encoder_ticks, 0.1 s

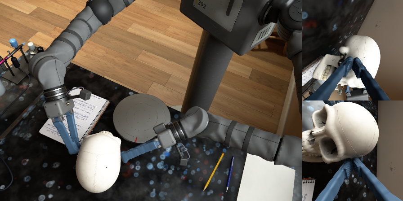R joints 62 13 -54 61 -119 75 -130, 703 46 923, 20 68 -70, 56 51 66, 0. L joints 56 55 -91 120 -5 -57 47, 594 154 904, 90 -31 -32, 42 36 83, 0. Camera 762 418 1663, -40 -41 -82, -77 64 5
2759,2197,1430,2740,689,2897,567,0,2680,2670,1015,3414,1989,1404,2580,0

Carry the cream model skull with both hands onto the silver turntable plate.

2745,2210,1425,2798,683,2900,602,0,2687,2663,1018,3422,1991,1401,2571,0
